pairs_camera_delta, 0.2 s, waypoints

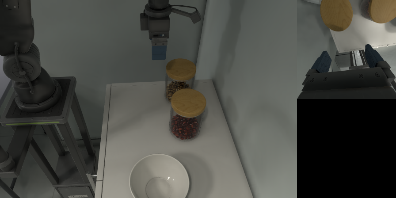R 26 -159 699, 1 69 72, 5 72 -69, 94. Camera 636, -1 -69 -72

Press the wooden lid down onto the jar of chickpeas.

done
